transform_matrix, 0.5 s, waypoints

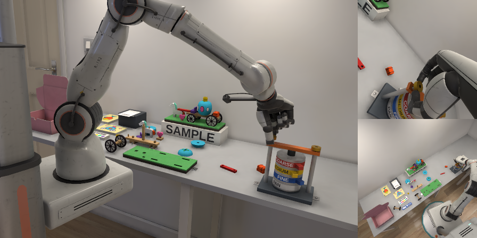R 555 -420 176, 16 -25 -95, 97 23 10, 11, tips 25 44 155, 25 89 156, 9 64 92, -14 60 82, -31 58 74. Base. Camera -429 -768 532, 75 59 -28, 63 -78 5
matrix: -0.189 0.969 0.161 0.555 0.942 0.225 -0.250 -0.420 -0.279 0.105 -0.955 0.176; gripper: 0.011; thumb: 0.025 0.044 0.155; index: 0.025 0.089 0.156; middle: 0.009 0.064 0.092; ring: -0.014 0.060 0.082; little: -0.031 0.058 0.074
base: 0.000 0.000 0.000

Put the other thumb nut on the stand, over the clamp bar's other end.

matrix: -0.189 0.969 0.161 0.554 0.942 0.225 -0.250 -0.420 -0.279 0.105 -0.955 0.170; gripper: 0.000; thumb: 0.025 0.047 0.154; index: 0.025 0.086 0.155; ring: -0.015 0.060 0.082
